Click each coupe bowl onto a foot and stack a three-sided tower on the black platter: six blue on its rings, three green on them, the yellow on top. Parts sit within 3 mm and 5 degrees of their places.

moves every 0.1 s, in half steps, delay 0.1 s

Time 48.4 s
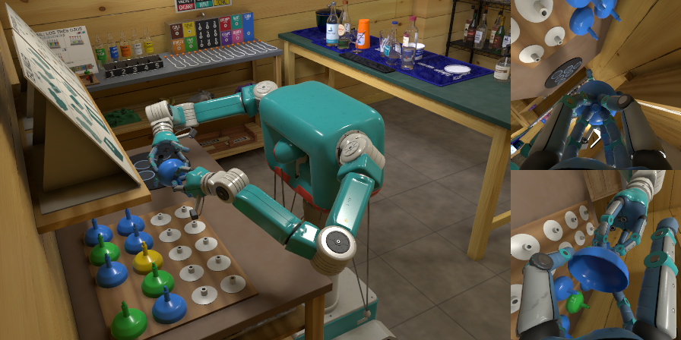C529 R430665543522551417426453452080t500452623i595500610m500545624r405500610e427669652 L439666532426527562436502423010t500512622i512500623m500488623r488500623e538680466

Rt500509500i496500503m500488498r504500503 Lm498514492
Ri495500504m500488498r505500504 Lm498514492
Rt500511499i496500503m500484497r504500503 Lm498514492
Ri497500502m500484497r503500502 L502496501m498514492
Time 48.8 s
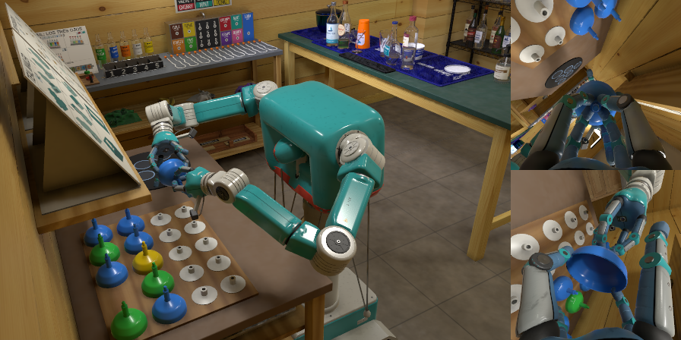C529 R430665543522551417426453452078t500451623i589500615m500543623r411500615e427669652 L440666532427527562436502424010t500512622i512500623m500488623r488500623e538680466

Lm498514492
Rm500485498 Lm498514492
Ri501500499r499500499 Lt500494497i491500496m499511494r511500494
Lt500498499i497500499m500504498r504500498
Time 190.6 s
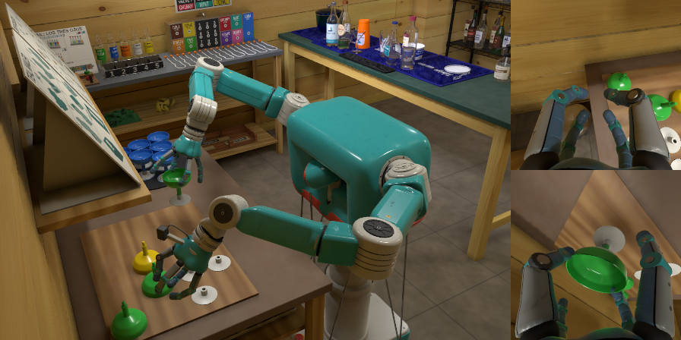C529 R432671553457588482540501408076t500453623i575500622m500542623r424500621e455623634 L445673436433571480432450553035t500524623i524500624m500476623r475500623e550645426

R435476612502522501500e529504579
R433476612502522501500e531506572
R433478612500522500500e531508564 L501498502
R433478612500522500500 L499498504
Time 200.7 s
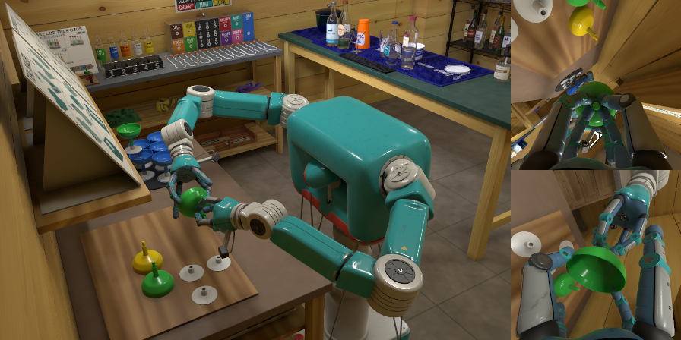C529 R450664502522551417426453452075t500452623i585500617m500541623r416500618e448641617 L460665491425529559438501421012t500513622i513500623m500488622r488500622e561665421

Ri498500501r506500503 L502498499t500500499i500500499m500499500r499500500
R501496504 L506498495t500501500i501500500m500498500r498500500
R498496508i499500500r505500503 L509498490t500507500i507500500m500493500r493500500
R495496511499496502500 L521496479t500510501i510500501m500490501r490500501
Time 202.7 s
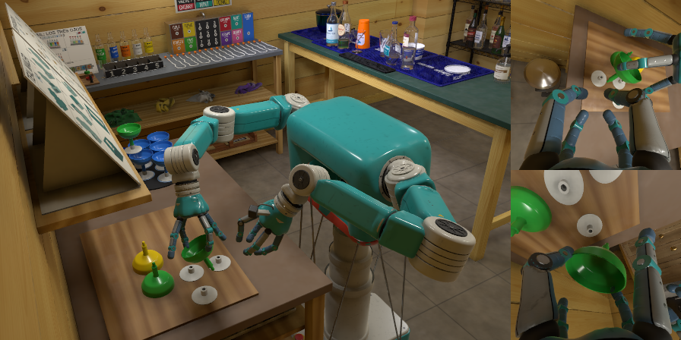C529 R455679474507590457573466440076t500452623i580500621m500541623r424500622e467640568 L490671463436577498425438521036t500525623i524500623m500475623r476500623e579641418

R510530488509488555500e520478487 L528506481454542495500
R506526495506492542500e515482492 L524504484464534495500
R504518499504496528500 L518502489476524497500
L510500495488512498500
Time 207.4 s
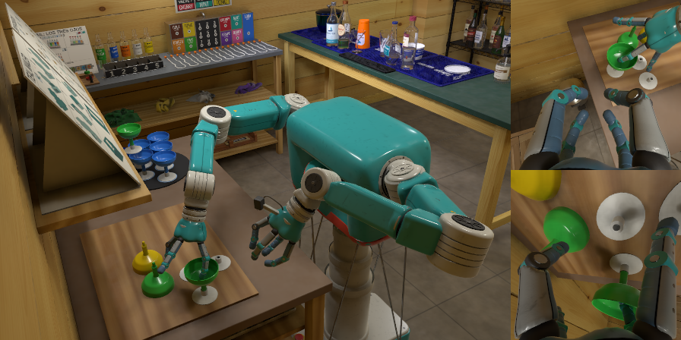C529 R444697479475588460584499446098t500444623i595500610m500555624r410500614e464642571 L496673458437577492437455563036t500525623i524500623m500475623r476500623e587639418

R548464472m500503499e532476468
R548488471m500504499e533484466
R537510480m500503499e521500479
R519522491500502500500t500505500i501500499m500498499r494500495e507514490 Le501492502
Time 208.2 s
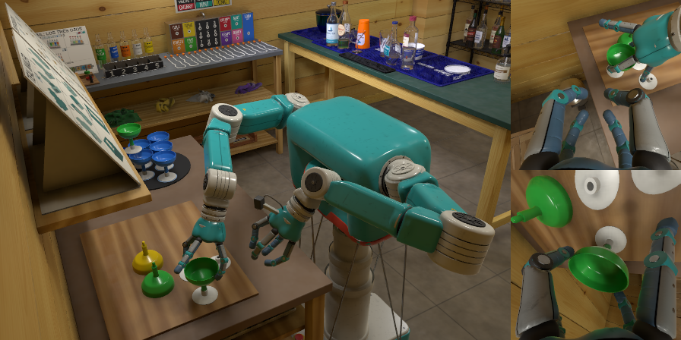C529 R456693471472588461583502444082t500454623i595500610m500549624r405500610e471638563 L496672458436577491437455563036t500525623i524500623m500475623r476500623e587637418

R500498500t500496500m500496500
Rt500500499i499500501m500491499r502500502
R502490501t500505499i496500503m500487498r505500504
R501478502t500506500i494500505m500488499r507500505
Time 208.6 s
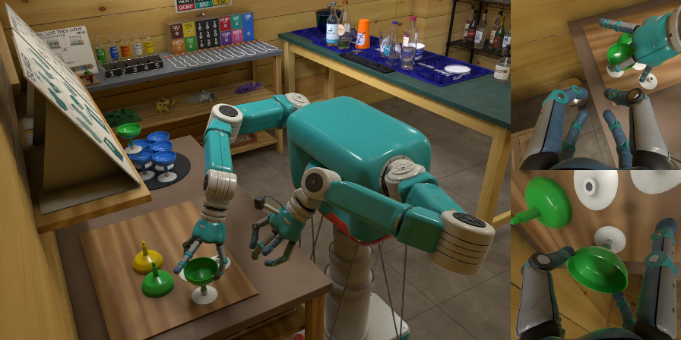C529 R456693471472588462583502444080t500451623i594500611m500544623r405500610e472639563 L496673458436577491437455563036t500525623i524500623m500475623r476500623e587637418

R498462512500502500500t500512499i494500504m500485498r506500504
R495454525500504500500i495500504r505500504
R487456550500506500500t500512499i495500504r506500504
R479462579500510500500i494500504e458456571
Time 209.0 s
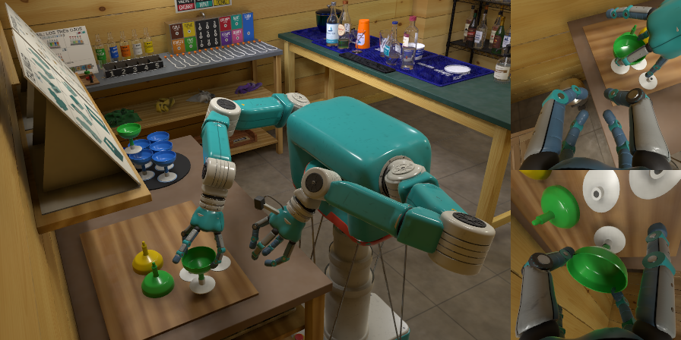C529 R455685475471588462581501442077t500453623i587500616m500543623r412500615e470635566 L496672458436577491437455563036t500525623i524500623m500475623r476500623e587637418

R471468606500514500500i498500502m500485498r505500503e452452592
R468478622500516500500r505500503e450462610
R466480628500516500500e457470617
R466482630500516500500e470470616
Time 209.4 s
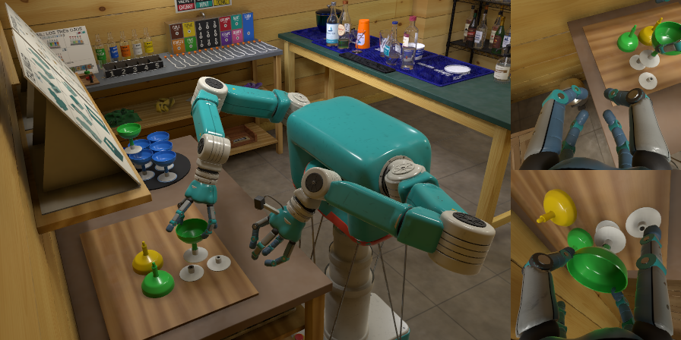C529 R449680499467588465575501434076t500453623i584500618m500543623r419500619e460625586 L496673458436577492437455563036t500525623i524500623m500475623r476500623e587637418

R466482630500516500500e480474617
R466482630502518501500e487482619
R464482629502518499500e496488618
R464482629501518498500e506492621
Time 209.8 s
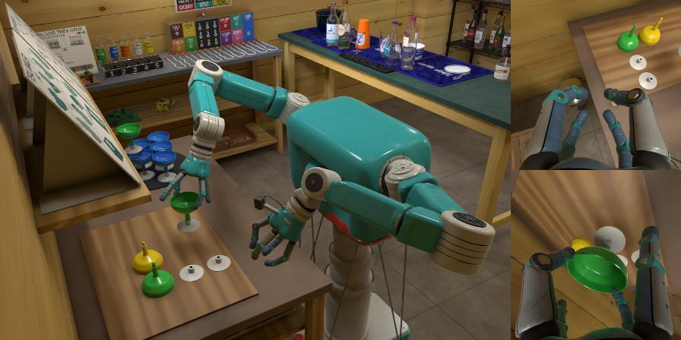C529 R440676532463588470564501423076t500453623i583500619m500543623r421500621e455619619 L496672458436577492437455563036t500525623i524500623m500475623r476500623e587637418

R464482629500516500500
R466480628502516501500
R466482630502518501500
R464482629500518500500 L498498501
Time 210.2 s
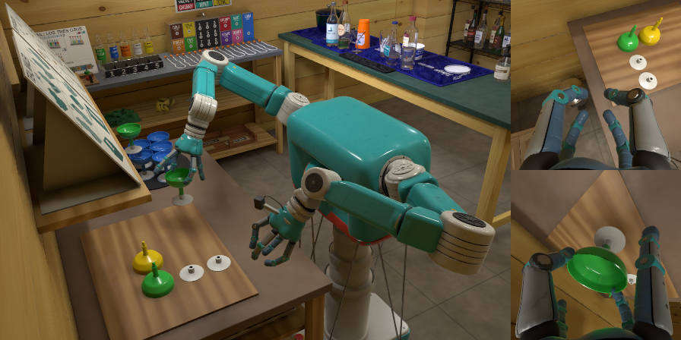C529 R434673557460588474555501417076t500453623i583500619m500543623r421500621e458619639 L496672458436577492437455563036t500525623i524500623m500475623r476500623e587637418

R464482627501516498500e550510605 L485500508
R464482627502516499500 L471504514
R464482627502518501500 L450508521
R464482627502518501500 L432512526
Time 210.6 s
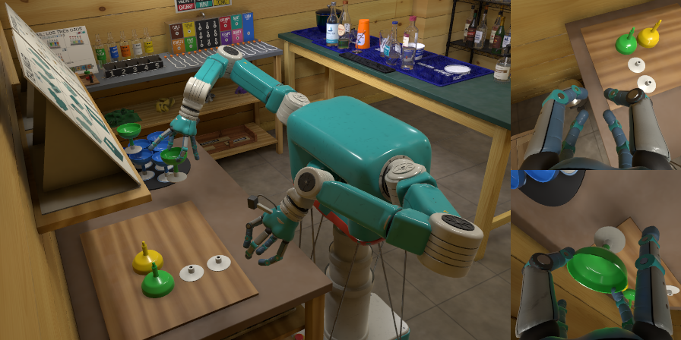C529 R426670586457588479544500410076t500453623i583500619m500543623r421500621e469622663 L491673460436577492437455563036t500525623i524500623m500475623r476500623e582638418

R464482627500518500500 L418512530
R464480627500518500500 L413514533
R464482629500516500500 L413514535
R466484630500516500500 L413514535
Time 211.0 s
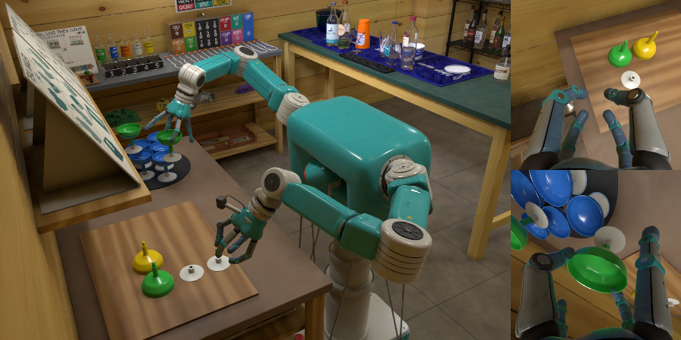C529 R418666614455588485532500405076t500453623i583500619m500543623r421500621e483628678 L473677468437577492437455563036t500525623i524500623m500475623r476500623e562644421

R466488630502518501500 L413514535
R464492627502518501500 L413514535
R459496615500516500500e523514515 L413514535
R458498598500514500500 L413514535
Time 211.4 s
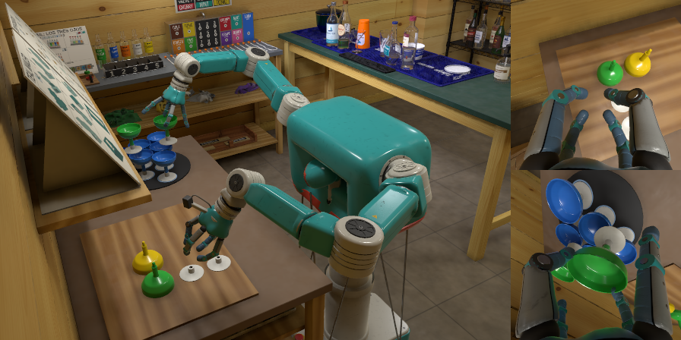C529 R411665643454588491519500402076t500453623i583500619m500543623r421500621e494631686 L453681475437577491437455563036t500525623i524500623m500475623r476500623e543648430

R455502568500510500500 L421518529
R451506538 L431520523
R459504513502502501500 L450522512
R470502502 L467520507500502500500
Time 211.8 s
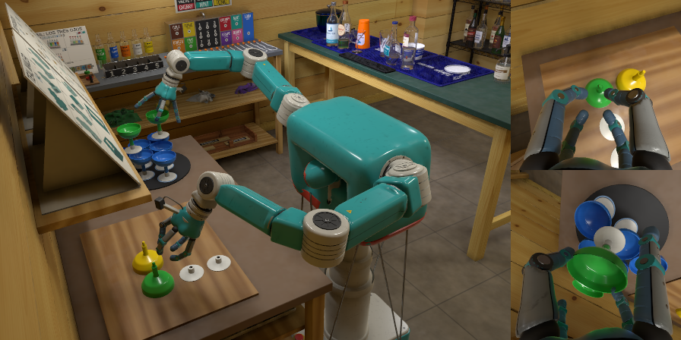C529 R400666656454588493514499401076t500453623i583500619m500543623r421500621e492632685 L436686482437577491437455563036t500525623i524500623m500475623r476500623e529651442

R486500498 L485510502
R496498499
L502498501
hold
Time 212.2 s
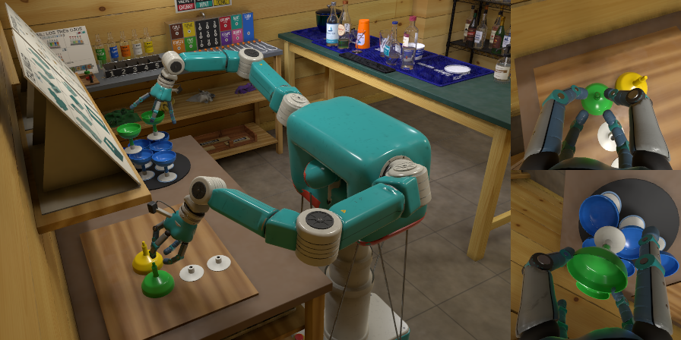C529 R397667656453588494513500401076t500453623i583500619m500543623r421500621e489631683 L432688482437577492437455563036t500525623i524500623m500475623r476500623e526653445

R502498501
hold
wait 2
R494504498 L499504502
R487510496 L495514503
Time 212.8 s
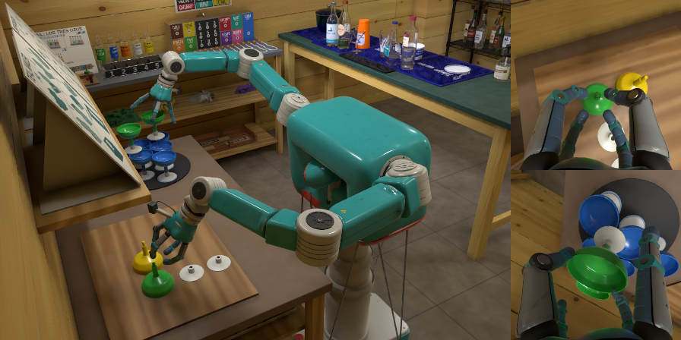C529 R397667656453588494513500401076t500453623i583500619m500543623r421500621e488631683 L432688482437577492437455563036t500525623i524500623m500475623r476500623e526653445

R483514495501500498500 L491526503
R484516497 L489532501
R490514499501500498500 L487536500
R498508501 L487536500
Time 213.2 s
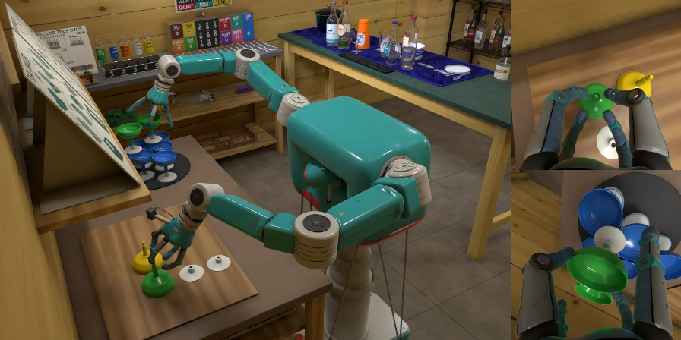C529 R393670655454589494513500401076t500453623i583500619m500543623r421500621e486631681 L430694482437577492437455563036t500525623i524500623m500475623r476500623e525656447

R502502501 L488530498
R502500501 L492524500t500496500i495500500m500504500r504500500
L496514499i494500500m500505500r505500500
L498504499t500496500i494500500m500505500r505500500
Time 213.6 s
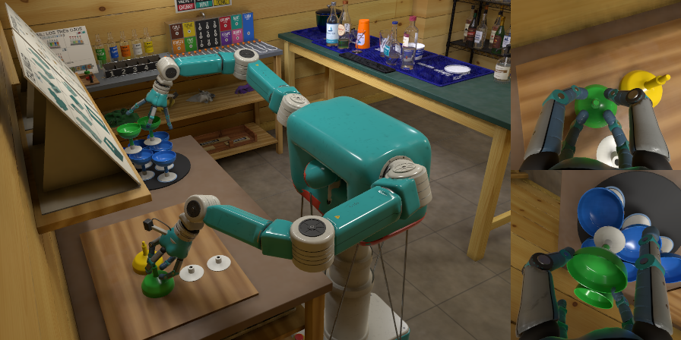C529 R393672655455589494513500401076t500453623i583500619m500543623r421500621e485631681 L427702482437577492437455563032t500523623i522500624m500477623r477500623e524660449

Lt500496500i494500499m500505500r505500500
Rt500508499m500489498r501500500 Lt500496500i494500499m500505500r505500500
Rt500503500i501500500m500496500 Lt500496500i494500500m500505500r505500500
Rt500499500m500501500r499500500 Lt500496500i495500500m500505500r505500500
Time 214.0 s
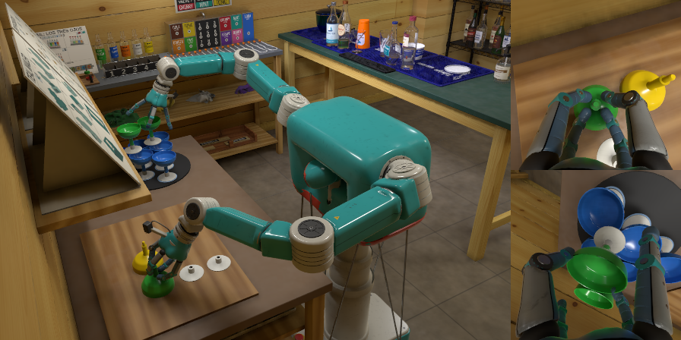C529 R393672655455589494513500401076t500453623i583500619m500543623r422500621e485631681 L427702482437577492437455563022t500518623i515500623m500483623r483500623e524661449

Rt500498500m500502500r499500500 Lt500496500i495500500m500505500r505500500
Rt500497500m500503500 Lt500496500i494500500m500506500r506500500
Rt500496500i499500501m500504500 Lt500495500i499500499m500506499r501500499
Rt500491500i506500496m500512500r492500495 Lt500498499i494500497m500505497r506500497
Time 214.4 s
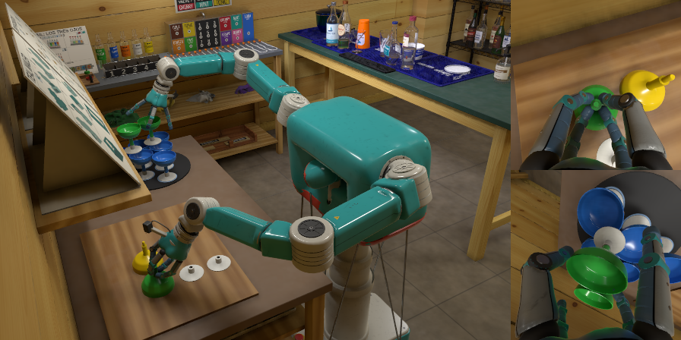C529 R393672655455589494513500401082t500451623i583500619m500545623r420500621e485631681 L427702482437577492437455563014t500514623i513500624m500486624r486500624e524660449

Rt500494500i508500494m500510500r488500492 Lt500495496i489500493m500510494r511500494
Ri506500496r488500492 Lt500491494i484500491m500514491r515500492
Rr490500493 Li485500492m500514492
Ri508500493r494500495 Lt500492496
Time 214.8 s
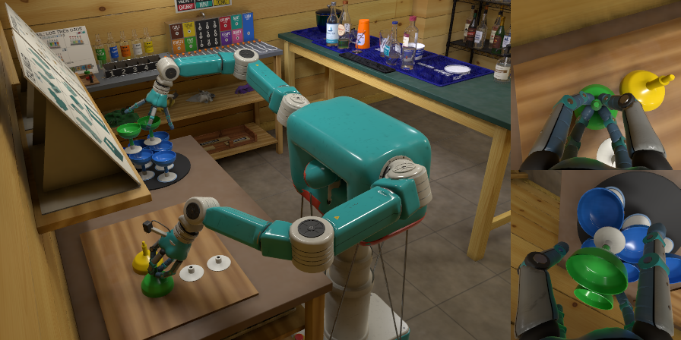C529 R393672655455589494513500401099t500444623i588500615m500556623r409500613e485631681 L427702482437577492437455563012t500513622i512500623m500487623r486500624e524660449

Ri507500494
Rr497500497
Rr497500497
Rr497500497
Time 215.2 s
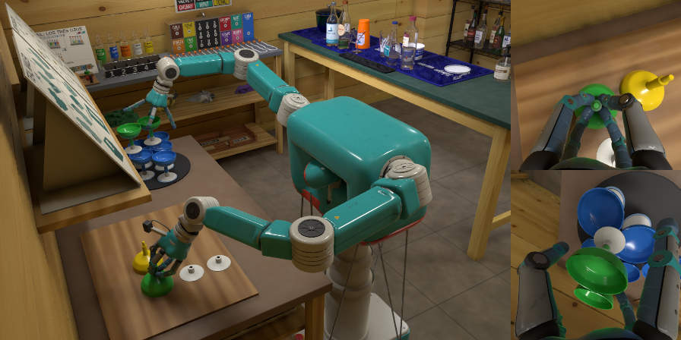C529 R393672655455589494513500401099t500444623i595500610m500556623r406500611e485631681 L427702482437577492437455563012t500513622i512500623m500487623r486500624e524660449

Ri501500499r498500498
hold
R502496501
R502492501r498500498 L502490501
R502482501 L504476501
R511464499r498500498 L510458503504500499500
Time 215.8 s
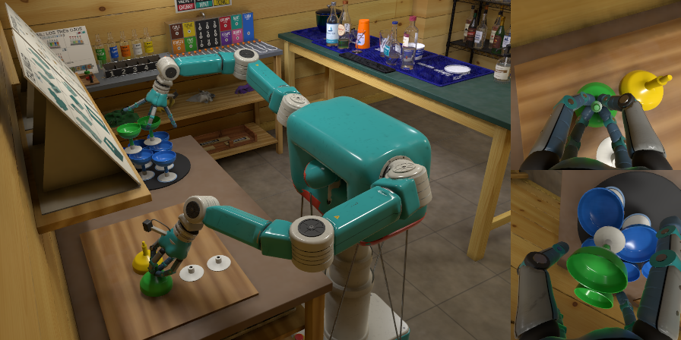C529 R393671655455589494513500401099t500444623i596500608m500556623r408500612e485631681 L427700482437577492437455563011t500512622i511500623m500488623r487500623e524659449

R522448496500502500500r496500496 L515444505514500494500
R535442479497508497500 L521442506529502488500
R544446457493514494500 L527450508543504481500
R548464424488522490500 L532458505557502477500
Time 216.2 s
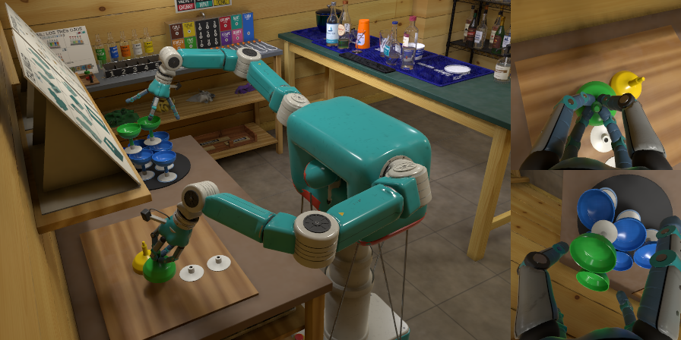C529 R399661652456590494509498400099t500444623i596500608m500556623r408500612e486630681 L431690484443582505434450556011t500512622i511500623m500488623r487500623e525656447

R549482400483528487500 L534466506564498475500
R547494385480532484500 L534470504568494476500
R545500378478532481500e465478464 L536470506567490478500
R547502376477530479500e463474458 L538470507565484480500
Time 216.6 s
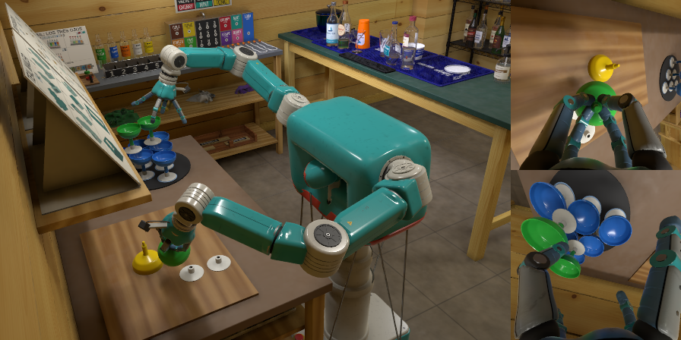C529 R410658625466593490483484403099t500444623i596500608m500556623r408500612e480626676 L440682486458577548421443523011t500512622i511500623m500488623r487500623e530660441

R547500376477528479500 L538472507565478480500
R547502378475526478500 L537472509562472481500
R545502376472524475500 L537470509560468482500
R547500376470522474500 L541472510558462482500
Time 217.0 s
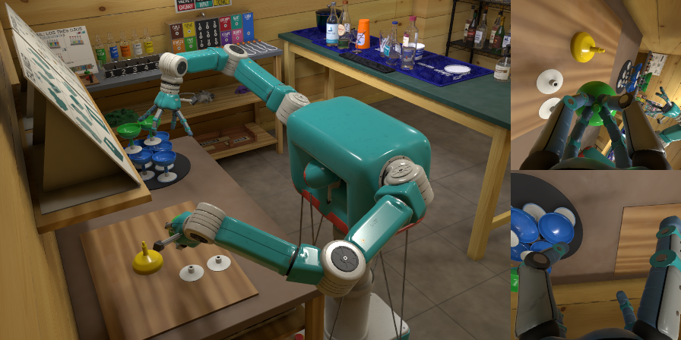C529 R418659600477595480463473411099t500444623i596500608m500556623r408500612e474623668 L447676487457557570413452486011t500512622i511500623m500488623r487500623e536667436

R547500376470520474500e471486452 L540472512553458482500t500494497i488500494m499513493r514500492
R547502378470516474500e472488452 L538470511551456484500e568516462
R547502378468512476500e471496452 L538470511547454483500e567498464
R547502378466510475500e470504454 L535474510541456483500
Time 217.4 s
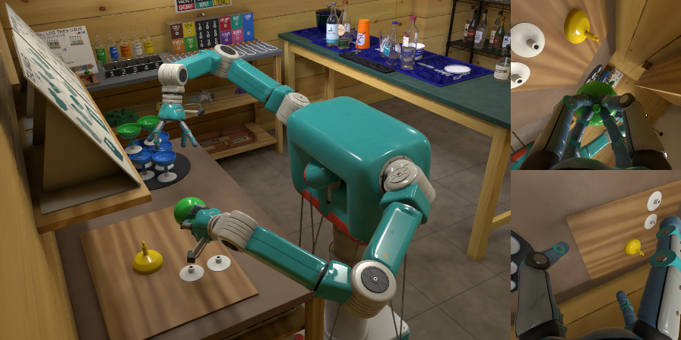C529 R429659568493591459444462427099t500444623i596500608m500556623r408500612e465620654 L456669490437534570423482439011t500512622i511500623m500488623r487500623e554673426

R547502378466508475500e471506450 L530478511534462485500
R544502380466506475500e472510448 L521484508524474490500
R545502378464504475500e470516445 L513488506514486496500
R545502378463502477500 L506492502507494498500
